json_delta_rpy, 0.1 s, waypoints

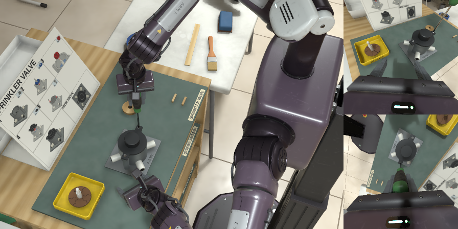R 495 -8 250, 2 -3 -100, 86 50 0, 29. L 422 218 131, 63 -43 -65, -57 -82 0, 76. Base. Camera 91 801 1434, 19 -55 -81, -94 -35 1

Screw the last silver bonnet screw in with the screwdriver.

{"right": {"position": {"x": -1.9, "y": -0.7, "z": -2.0}, "rotation": {"roll": 0.4, "pitch": 0.2, "yaw": -38.8}, "grip": 0.00}, "left": {"position": {"x": 0.2, "y": -0.6, "z": 0.0}, "rotation": {"roll": -0.1, "pitch": -0.4, "yaw": 0.0}}, "base": {"forward": -0.2, "left": -0.4, "turn_left": 0.0}}
